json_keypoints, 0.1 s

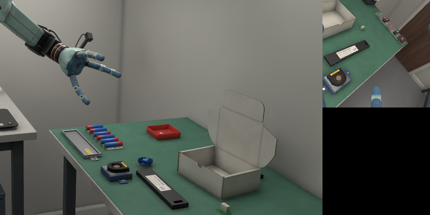R 347 -128 302, 20 -93 -29, -97 -23 4, 142, tips 0 -82 147, 71 41 147, -71 41 147. Base. Camera -679 -1294 683, 71 64 -29, 68 -73 7
{"arm": {"points": [322.6, -15.9, 336.7, 426.1, -109.7, 298.4, 268.3, -146.4, 305.2], "thumb": [0.0, -81.8, 146.7], "index": [70.7, 40.7, 146.7], "middle": [-70.7, 40.7, 146.7]}, "base": [0.0, 0.0, 0.000]}

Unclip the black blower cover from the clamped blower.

{"arm": {"points": [331.6, -22.4, 333.0, 426.3, -122.9, 299.7, 276.3, -147.6, 294.8], "thumb": [0.0, -71.8, 146.7], "index": [62.2, 35.8, 146.8], "middle": [-62.2, 35.8, 146.8]}, "base": [0.1, 0.1, 0.000]}
